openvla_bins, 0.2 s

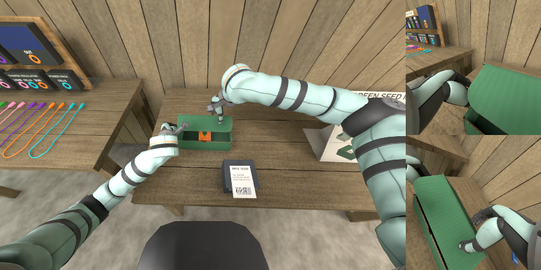R 54 -70 519, 3 67 74, -30 -70 65, 49, tips 13 11 105, 18 71 106, 3 73 105. L -104 -26 579, 43 -2 90, 79 49 -37, 0, tips 18 -36 104, 18 -51 107, 3 -39 103. Base. Head 0 44. Camera 557, 0 -60 -80

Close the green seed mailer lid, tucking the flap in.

128 133 132 138 125 130 168 127 123 127 128 131 128 129 130 128 128 128 128 128 128 128 0 128 128 128 128 128 128 128 128 128 128 128 128 128 128
